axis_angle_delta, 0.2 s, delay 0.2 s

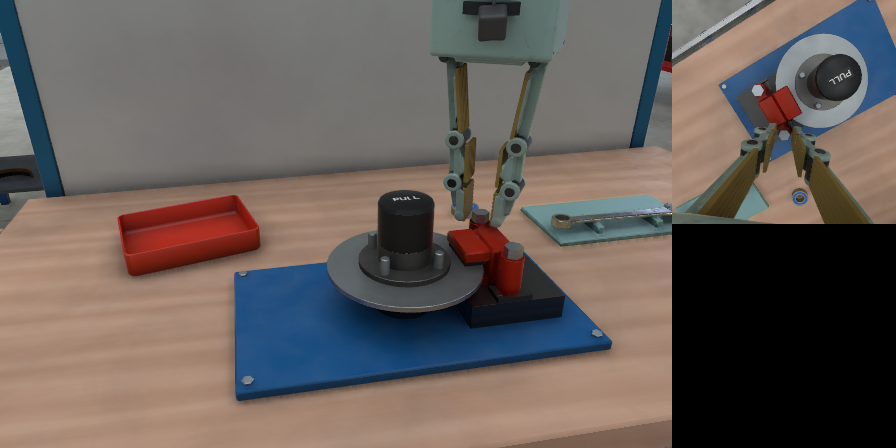R 694 -560 110, 0 0 -100, 61 79 0, 28. Camera 144 -305 372, 89 -14 -44, -16 -99 -3

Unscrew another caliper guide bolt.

position: 0.0 0.0 0.0; rotation: 0.00 0.00 -1.00 38.3; gripper: 2.8
